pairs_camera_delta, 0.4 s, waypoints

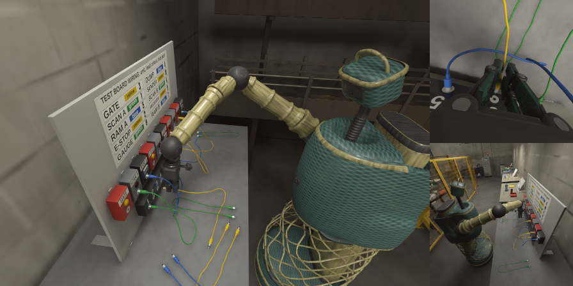R -194 205 963, -9 81 59, -12 57 -81, 12. Base. Camera 831, 2 -81 -58

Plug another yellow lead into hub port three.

position x=-21 y=+0 z=-3 rotation rx=+0.0 ry=+0.0 rz=+0.0 grip=-12 | base forward=+0 left=+0 turn_left=+0.0
